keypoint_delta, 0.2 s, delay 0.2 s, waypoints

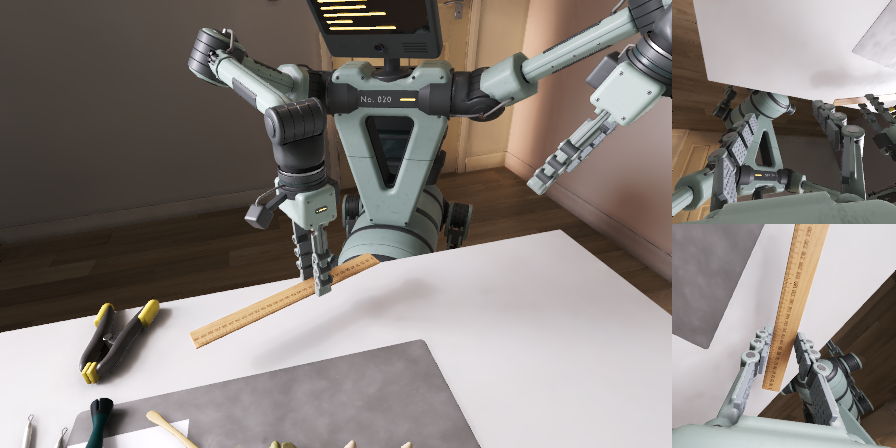R -61 403 512, 0 100 0, -55 0 83, 33. L 287 259 532, -32 88 34, -74 -1 -68, 82. Camera 476, -4 52 85, 100 7 0

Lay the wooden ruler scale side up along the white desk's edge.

R461530500480500506515500494 L500499499
